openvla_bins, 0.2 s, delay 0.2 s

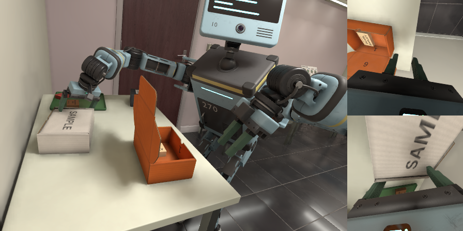R -406 -27 835, -54 72 44, -66 -4 -75, 110. L 138 78 517, -59 76 27, 22 47 -85, 38. Base. Camera 1253, 16 -91 -38

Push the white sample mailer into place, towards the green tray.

139 127 135 118 152 135 254 128 128 128 128 128 128 87 128 128 128
